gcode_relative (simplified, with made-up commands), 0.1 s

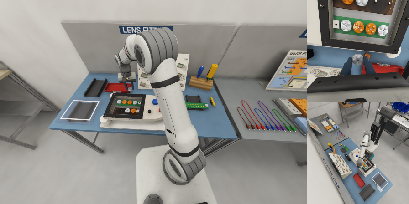R 573 233 119, 0 0 -100, -1 100 0, 33. Base. Head -8 51. Camera -1 140 641, 62 -9 -78, -14 -99 0

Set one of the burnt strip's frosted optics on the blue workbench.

G91 G1 X11.8 Y-4.5 Z-17.6 A0.1 B0.2 C-3.7 S26.7
